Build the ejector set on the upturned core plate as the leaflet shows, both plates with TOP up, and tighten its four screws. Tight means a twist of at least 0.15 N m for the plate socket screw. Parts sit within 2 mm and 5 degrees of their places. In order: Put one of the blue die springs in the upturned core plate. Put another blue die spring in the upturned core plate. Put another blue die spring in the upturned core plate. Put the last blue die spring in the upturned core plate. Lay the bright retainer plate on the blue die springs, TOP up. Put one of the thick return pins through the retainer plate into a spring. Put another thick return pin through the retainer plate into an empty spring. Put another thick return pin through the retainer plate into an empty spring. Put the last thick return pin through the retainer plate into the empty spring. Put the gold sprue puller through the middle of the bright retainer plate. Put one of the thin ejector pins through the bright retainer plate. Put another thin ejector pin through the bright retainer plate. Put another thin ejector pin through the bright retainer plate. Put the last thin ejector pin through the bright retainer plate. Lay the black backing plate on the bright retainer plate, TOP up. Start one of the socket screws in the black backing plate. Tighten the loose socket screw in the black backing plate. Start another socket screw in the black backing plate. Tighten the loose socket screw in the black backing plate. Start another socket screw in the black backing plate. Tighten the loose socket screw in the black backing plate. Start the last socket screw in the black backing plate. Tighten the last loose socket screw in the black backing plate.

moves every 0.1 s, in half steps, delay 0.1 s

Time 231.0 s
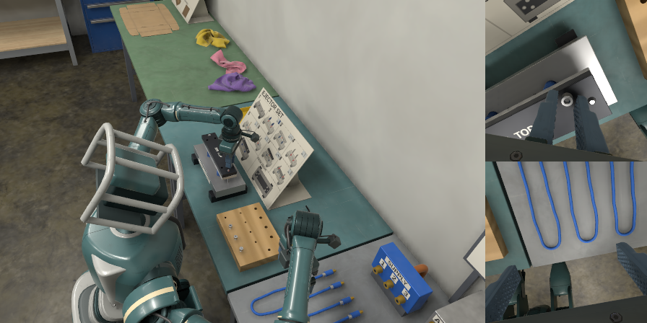C543 R549725382500600500540500408110e531698314 L505749512499600500485500401020e436709535

L500500500500392500500e499492498
L500500500500392500500
L500500500500392500500
L500500500500392500500
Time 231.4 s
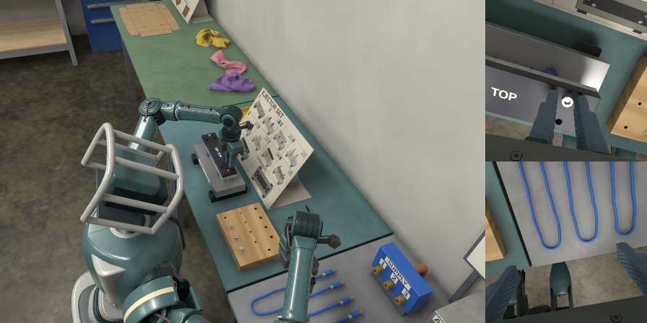C543 R549725382500600500540500408110e531698314 L505749512499600500554500416020e435708534

L500500500500392500500e496488498
L500500500500392500500
L500500500500390500500
L500500500500392500500
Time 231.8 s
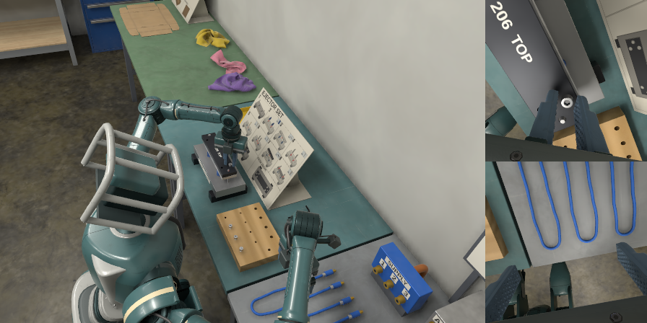C543 R549725382500600500540500408110e531698314 L505749512499600500598501482020e435706534

L500500500502392499500
L500500500502392499500e496490498
L500500500500390500500
L500498500500416500500
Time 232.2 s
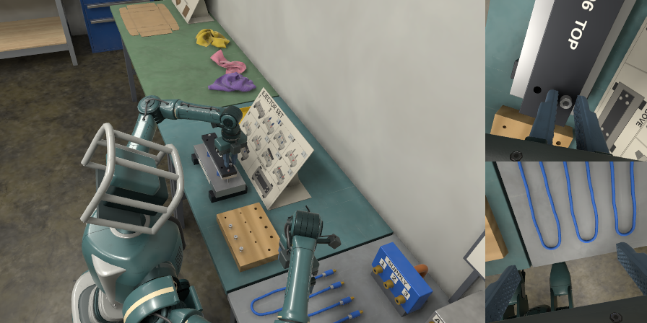C543 R549725382500600500540500408110e531698314 L505749512499600500580500559020e435705534

L500500500500460500500
hold
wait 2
L500500500500500500480
hold
